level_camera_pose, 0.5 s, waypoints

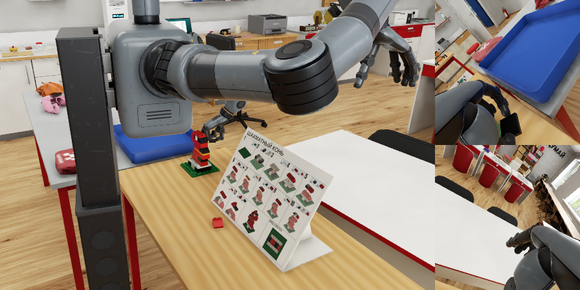R 383 227 888, 1 100 0, 95 -1 30, 96, tips 17 -13 122, 29 106 123, 6 107 125, -18 107 121. L -20 691 1604, 0 100 0, 99 0 14, 14, tips 17 -25 108, 26 -66 109, 6 -44 68, -13 -40 60. Base. Camera 760, 0 40 91, 100 0 0
R596557472501600500595499530096t500500500i500500500m500500500r500500500 L495673651500600500599500514014t500500500i500500500m500500500r500500500 B500500500

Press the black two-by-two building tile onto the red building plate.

R596557472500600500596500530096 L488644636500600499588500547000t500499499i500505498m500500499r500499499
